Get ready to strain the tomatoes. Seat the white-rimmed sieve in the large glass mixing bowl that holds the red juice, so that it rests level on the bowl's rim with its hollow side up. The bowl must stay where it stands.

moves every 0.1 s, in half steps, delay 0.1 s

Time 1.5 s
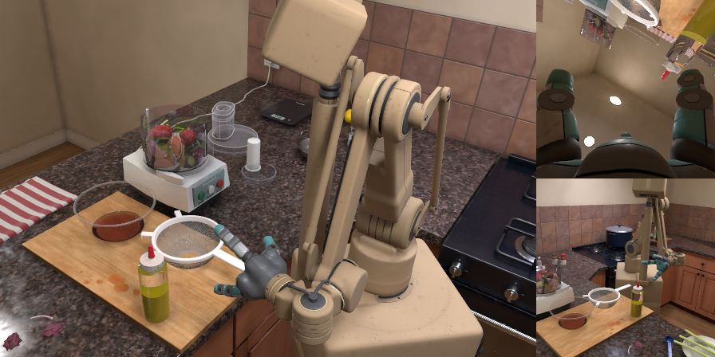C532 R492669450438507578422494438133t500420620i570540620m430540620e552584448

hold
R504498494497500497500t500504500i497498500m503498500
R512496482491502493500t500507500i494496500m506496500
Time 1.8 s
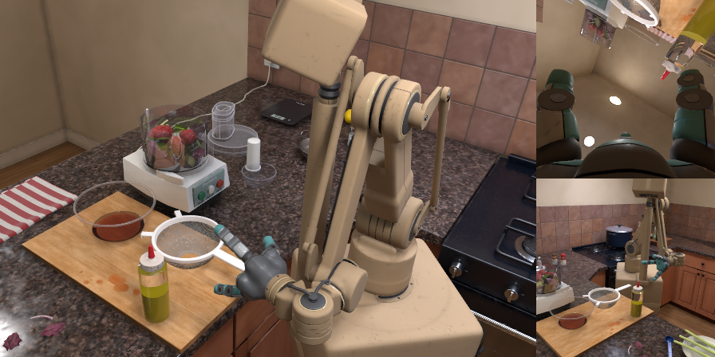C532 R492669449438508578422494438133t500420620i569540620m431540620e553584449

R523492470482502488500t500510500i491495500m509495500
R530488462476500482500t500511499i491495499m509495499
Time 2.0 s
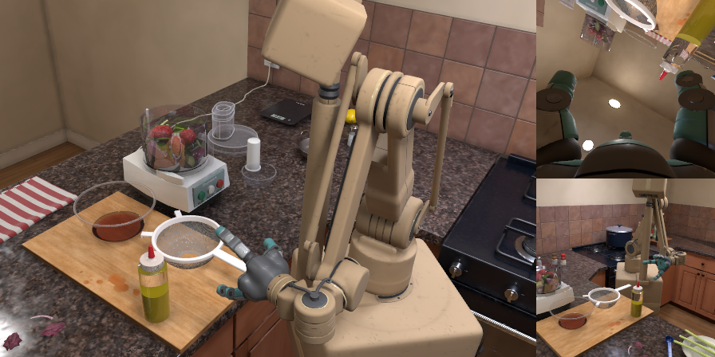C532 R495668446439515578421494439126t500426620i564537620m436537620e556582452

R541486461471498479500t500511499i491495499m509495499
R548486464466496479500t500511499i491495499m509495499
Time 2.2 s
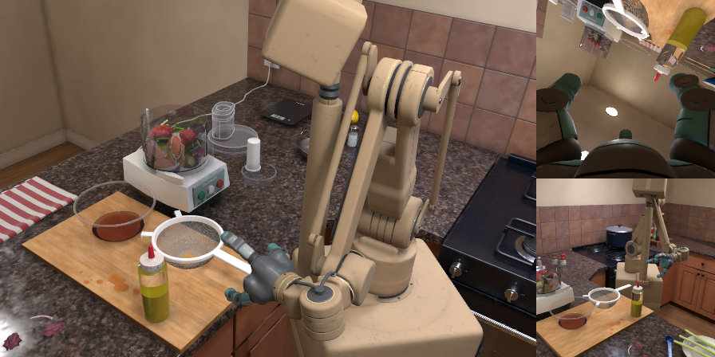C532 R497667443440524576421494439116t500431620i559534620m441534620e559580455

R552488467464494480500t500511500i491495500m509495500
R554490473466492479500t500511500i490494500m510494500
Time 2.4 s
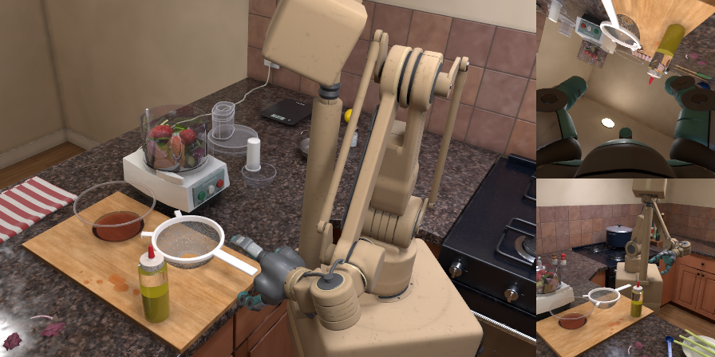C532 R502666439441537572421492439105t500438619i555532619m445531619e565577464

R555492476466492479500t500512500i489494500m511494500
R555492476466492479500t500512500i490494500m510494500
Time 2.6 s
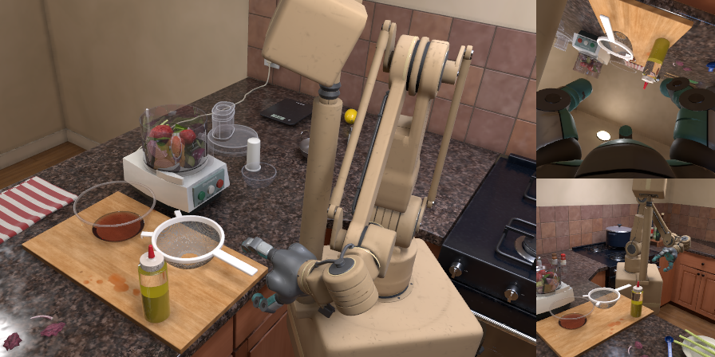C532 R508665436442550565422491438093t500444619i549529620m451529620e570575473

R559490479467492476500t500512500i490494500m510494500
R561488481469492476500i492495500
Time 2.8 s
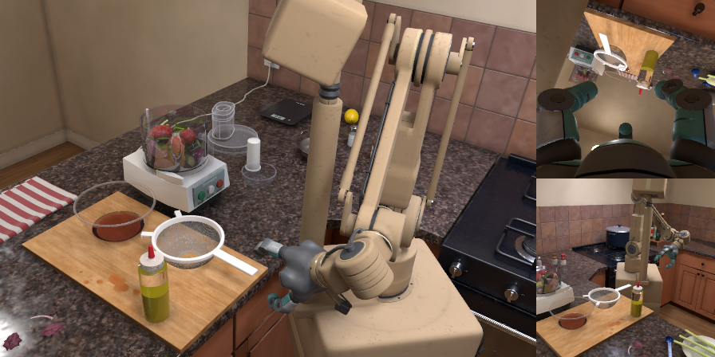C532 R514664434445561557423489437079t500451619i544525620m456525620e574574482

R564484484470494473500t500505499i493496499m507496499
R566478487469496471500t500501500i499500500m501500500
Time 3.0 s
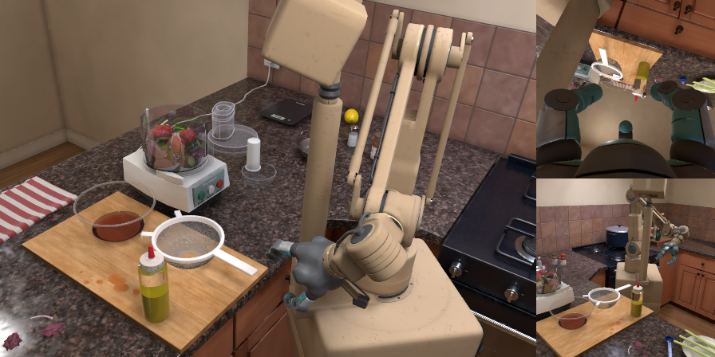C532 R521663432450572548424489436069t500456619i539523620m460523620e577575492

R568472493471496470500t500503500i498499500m502499500
R570466499475498469500t500501500i497498500m503498500
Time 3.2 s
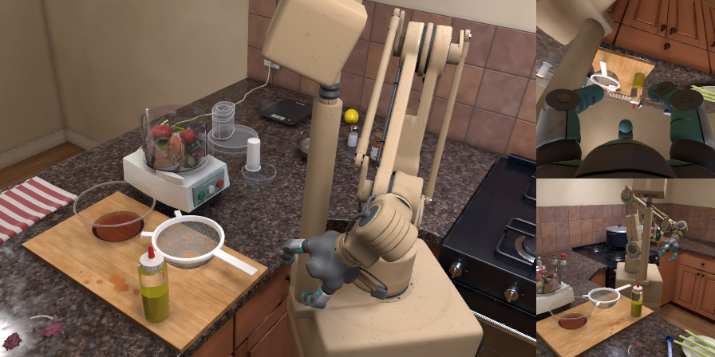C532 R529659430459583537423491436066t500457619i538522619m462522619e581577506

R571458505476500466500t500508498i488493496m512493496
R568450510476500466500t500501500i499500500m501499500
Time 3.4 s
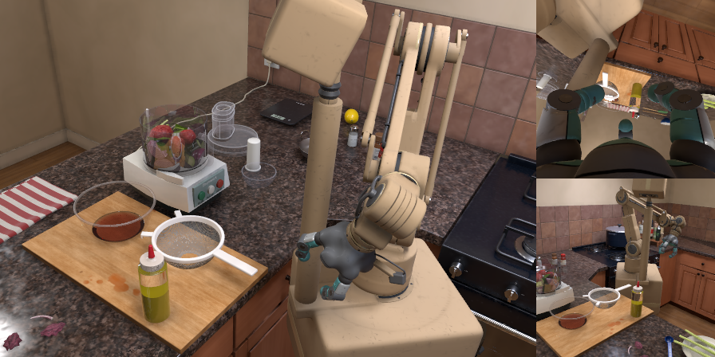C532 R537655431469590530423495437060t500460619i535520619m465520619e584580515

R566442520478502466500t500501500i498499500m502499500
R567434528480504465500t500498502i503502502m497502502
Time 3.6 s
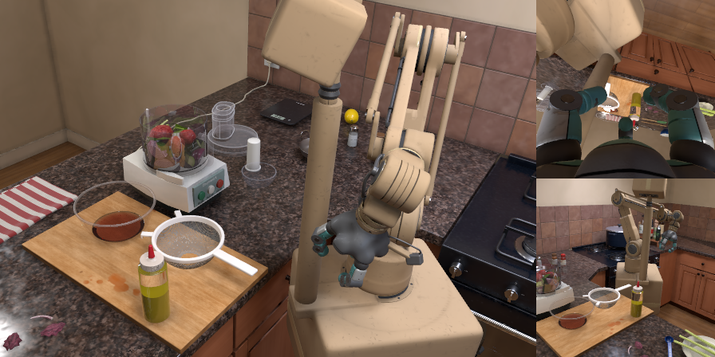C532 R544649432480595523422499437056t500461619i533519619m467519619e587584523

R563426536480506465500t500498501i502501501m498501501
R559420546478508466500
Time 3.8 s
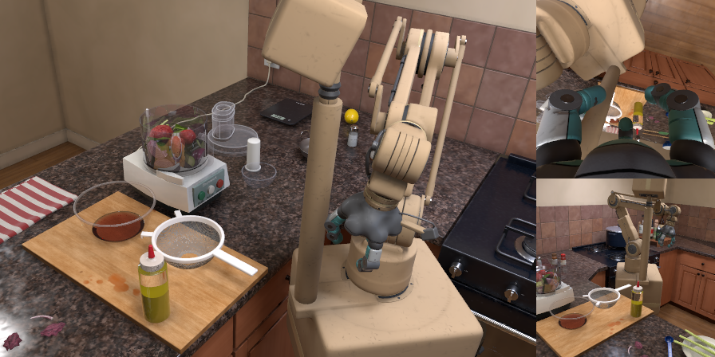C532 R549644435489598518421503438058t500460619i534520619m466520619e589586526

R553416554477512468500
R547412561478514470500
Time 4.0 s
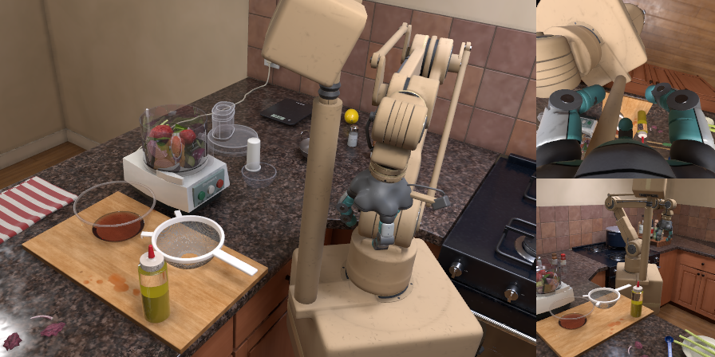C532 R556633441504600508420508441060t500459620i535520620m465520619e597594535

R541414566479518474500
R534416571479522478500
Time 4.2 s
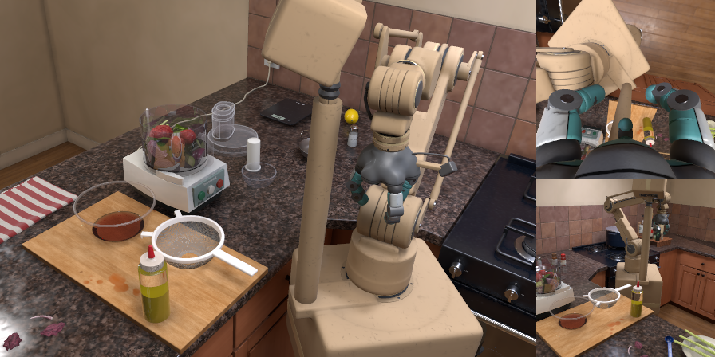C532 R559626446512599502418511444060t500459620i535520620m465520620e602596536

R522428569480526486500
R511442562484530493500
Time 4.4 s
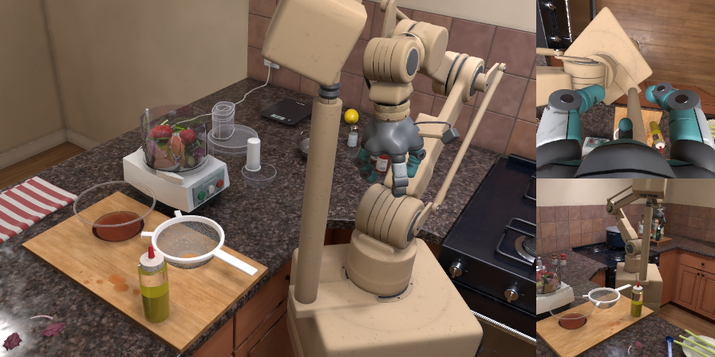C532 R563618454519598493414513450060t500459620i535520620m465520620e613601535

R499460554491530499500
R489472549496530501500
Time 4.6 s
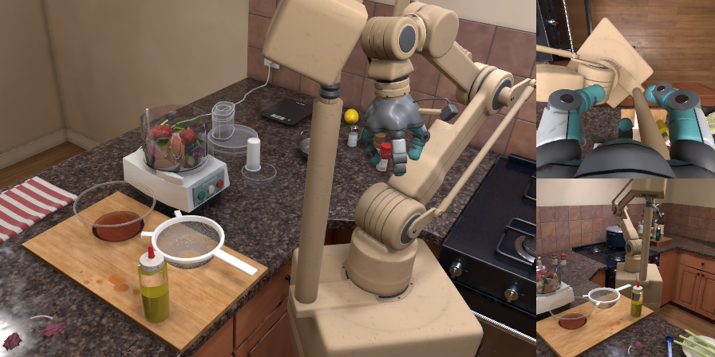C532 R563612461519597485409512461060t500459620i535520620m465520620e632606521

R483484550501530504500
R477494552506532504500
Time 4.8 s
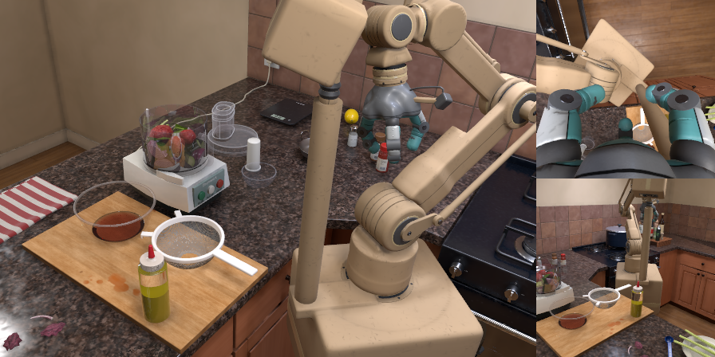C532 R562610465517597482406511468060t500459620i535520620m465520620e637606515

R474504555509532501500
R471510563512532498500
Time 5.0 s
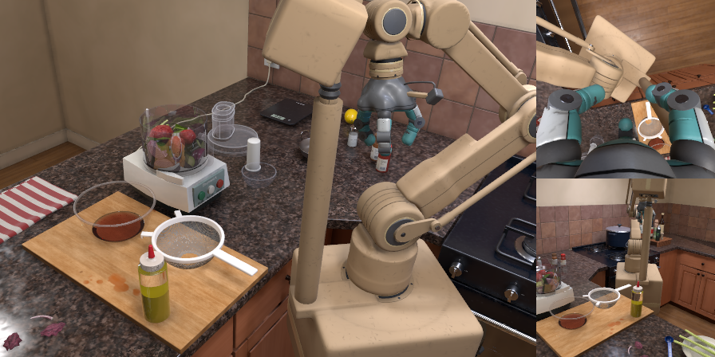C532 R560610471514597483402511482060t500459620i535520620m465520620e644607492

R469518570513534495500
R469526576514536492500
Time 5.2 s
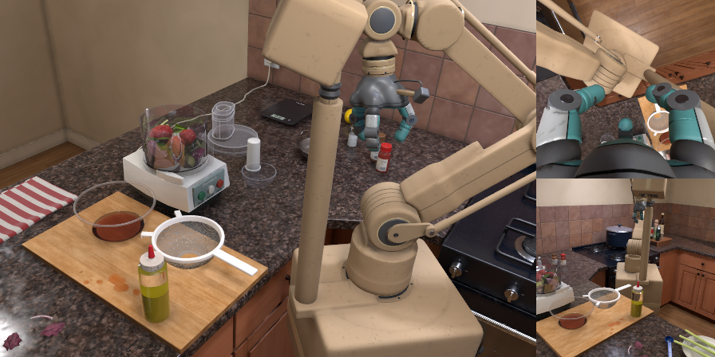C532 R557611476514598484401512491060t500459620i535520620m465520620e644606483

R468534577512536487500
R461542577509536484500
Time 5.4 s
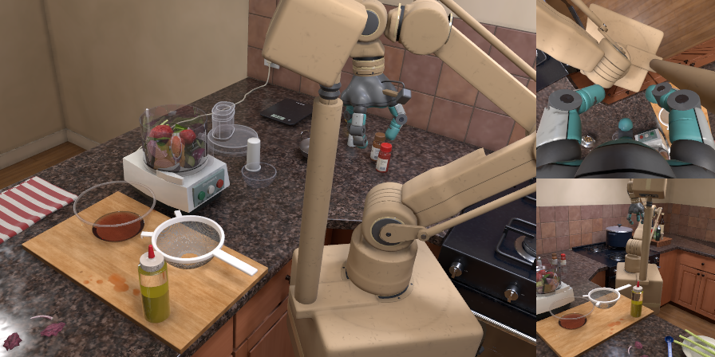C532 R554615486516598486402517507060t500459620i535520620m465520620e638603462

R445548568504536483500
R427554556501538485500
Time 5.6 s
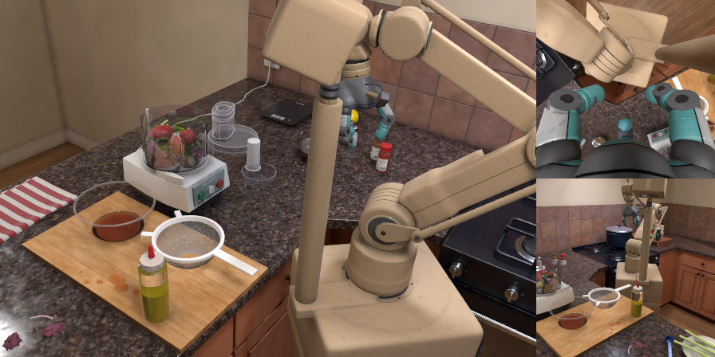C532 R549620493520597485405523520060t500459620i535520620m465520620e631599457

R409554537496536489500
R398550520495532491500
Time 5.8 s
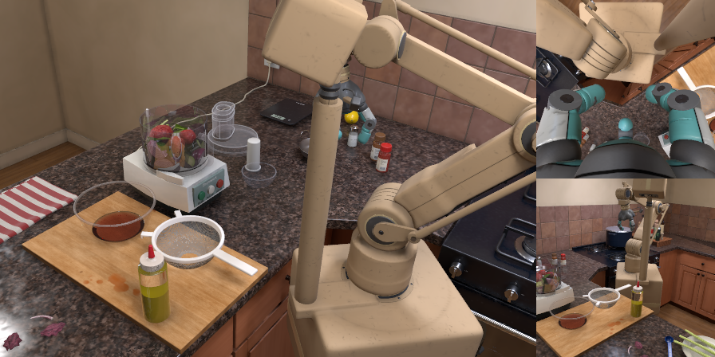C532 R542624496522596482408527529060t500459620i535520620m465520620e627595457

R394544503493528492500
R389540490493528492500
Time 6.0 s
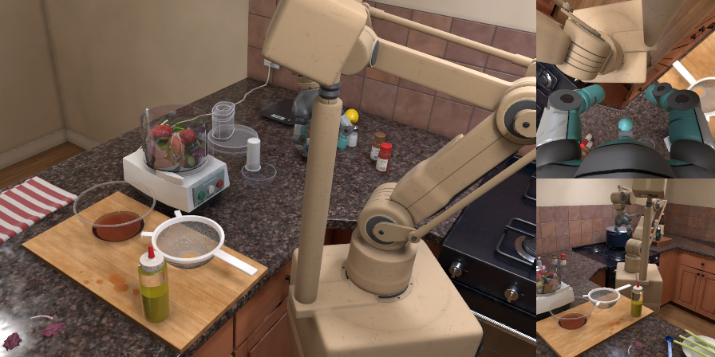C532 R531629497523595477413531538060t500459620i535520620m465520620e619589462

R390538481495526491500
R390538476495524491500
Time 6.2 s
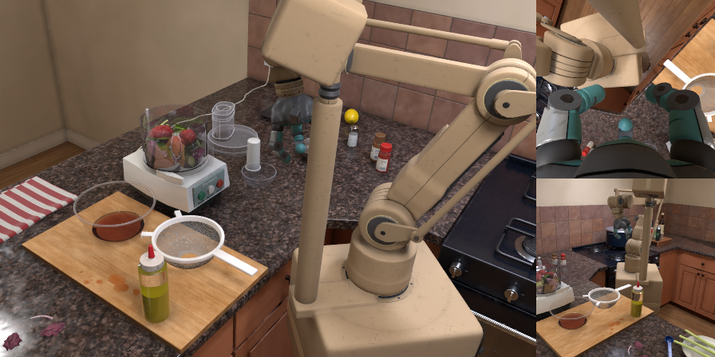C532 R517634495524593472420536547060t500459620i535520620m465520620e606580471

R393540473496524489500
R392542471497526486500
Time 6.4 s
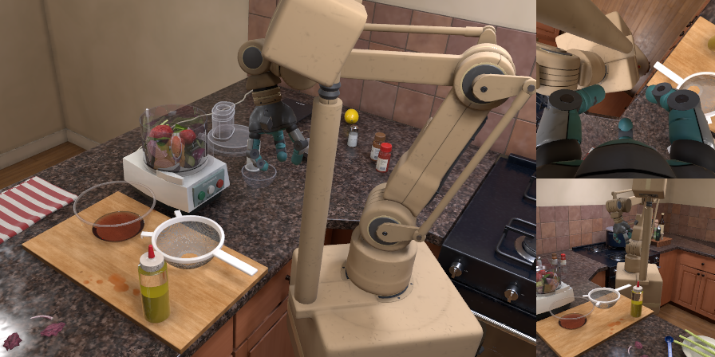C532 R506638492526591468425540553060t500459620i535520620m465520620e595577477

R404540473501524485500
R421536479501520487500
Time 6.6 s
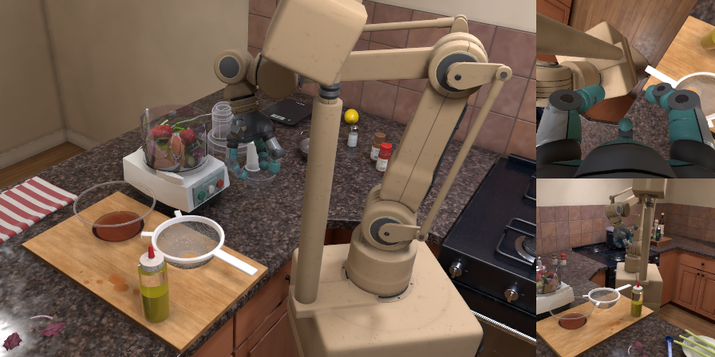C532 R496643490529590466433544560060t500459620i535520620m465520620e584575481

R446528487503514490500
R465518492503510492500
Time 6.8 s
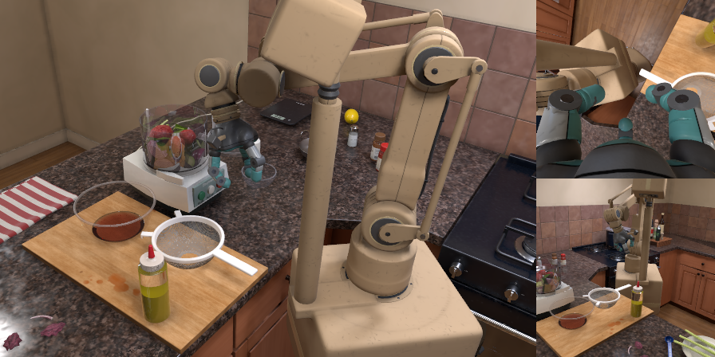C532 R490646488531589465438546564060t500459620i535520620m465520620e576574483

R481510496
hold
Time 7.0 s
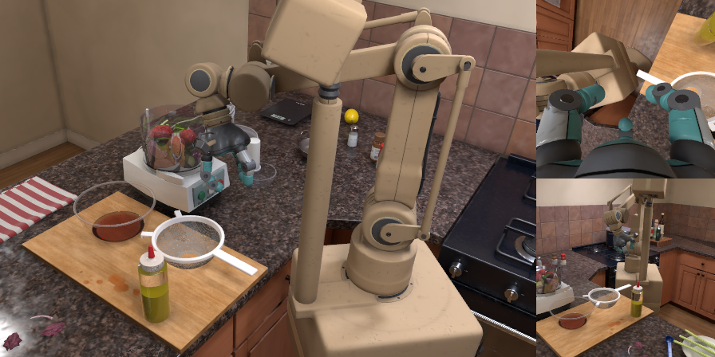C532 R487647487532588465441547565060t500459620i535520620m465520620e573574484

hold
hold
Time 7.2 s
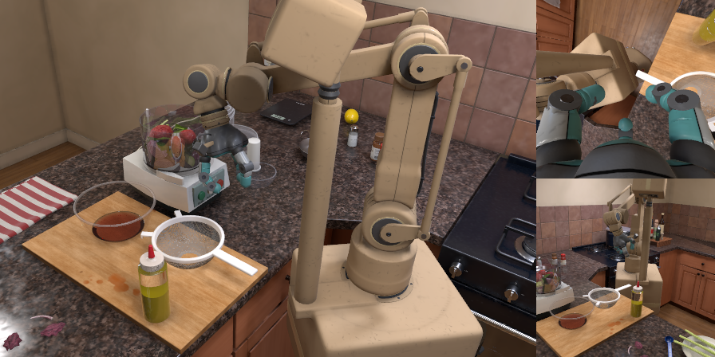C532 R487647487532588465441547565060t500459620i535520620m465520620e573574484

hold
hold
R500506500e498508501
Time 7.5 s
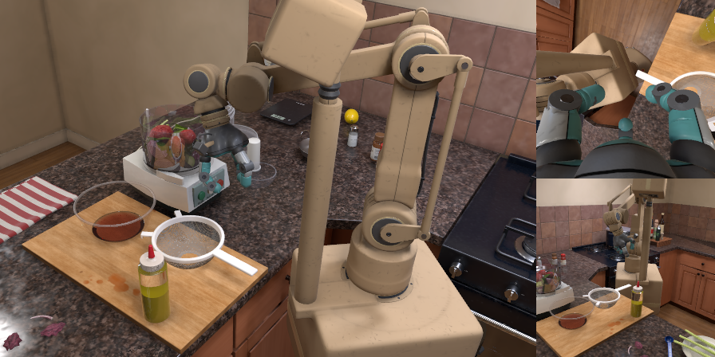C532 R487647487531588465440547565060t500459620i535520620m465520620e573574484

R500518500e498520501
R500532500e498534501
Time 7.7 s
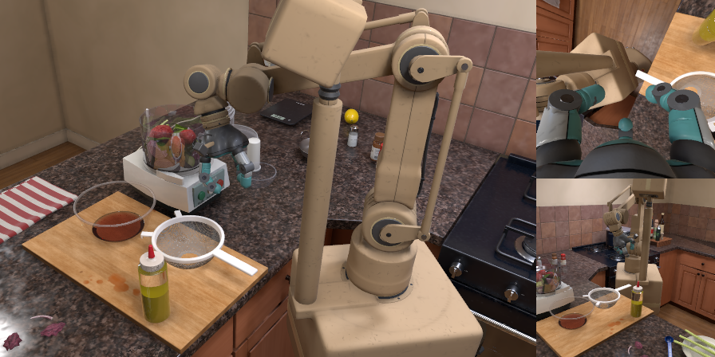C532 R487649487531588465440547565060t500459620i535520620m465520620e573576484

R500544500e498542501
R500554500e496546501
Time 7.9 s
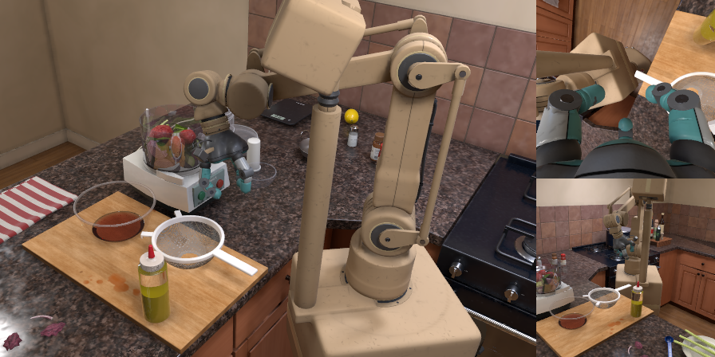C532 R487654487531588465440547565060t500459620i535520620m465520620e573580484

R500554500e496546501
R500550500e498544501
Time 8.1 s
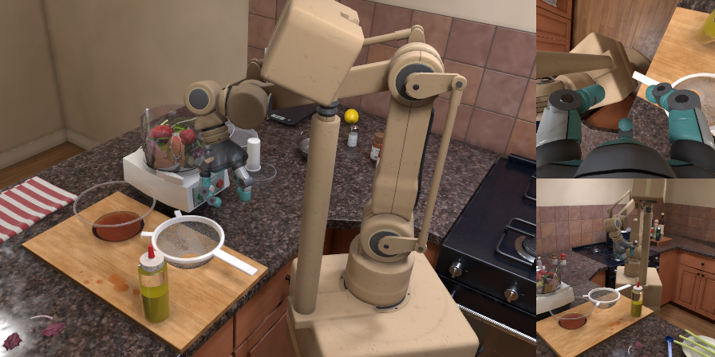C532 R487660487531588465440547565060t500459620i535520620m465520620e572585484

R500542500e500542500
R500540500e500542500
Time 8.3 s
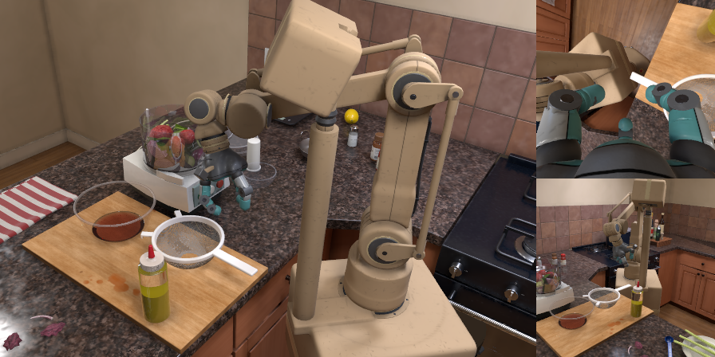C532 R487664487531588465440547565060t500459620i535520620m465520620e572589484

R500540500e500542500
R502542499e500542500
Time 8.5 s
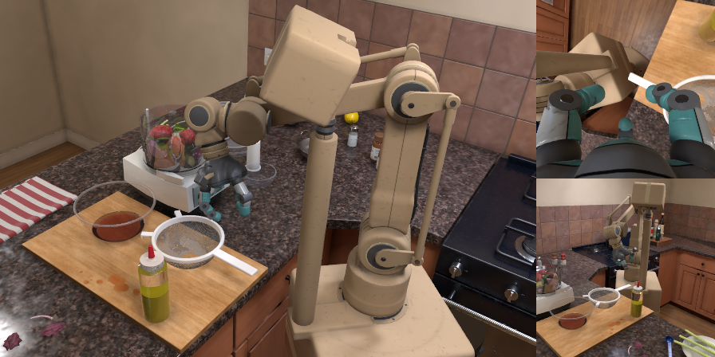C532 R487669488531588465440547565060t500459620i535520620m465520620e572594484

R502540499e500542500
R500538500e500542500
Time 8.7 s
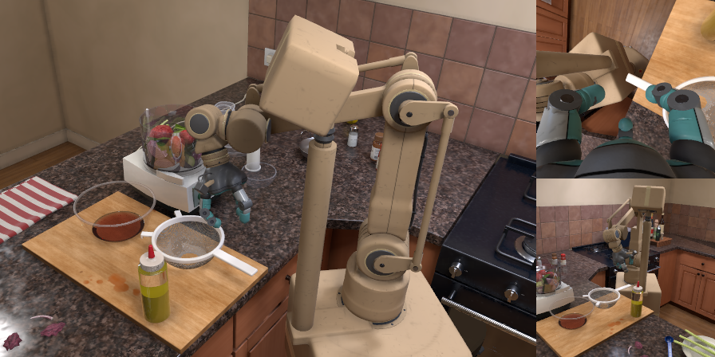C532 R487672487531588465440547565060t500459620i535520620m465520620e572596484

R500540500e500542500
R500542500e500542500
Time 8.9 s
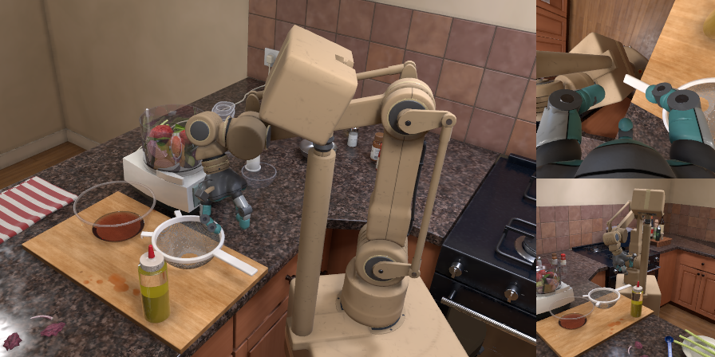C532 R487677487531588465440547565060t500459620i535520620m465520620e572602484

R502542499e500542500
R500536500e502542499
